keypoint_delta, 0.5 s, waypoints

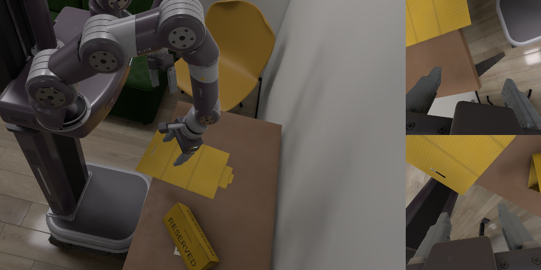R 27 905 607, -33 94 3, 44 19 -88, 73. L -20 972 936, 20 90 -40, -66 42 62, 94. Base. Camera 1083, 10 80 59, 99 -13 0

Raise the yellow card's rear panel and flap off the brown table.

R501500500499499500499499500 L489493482513483427507441461
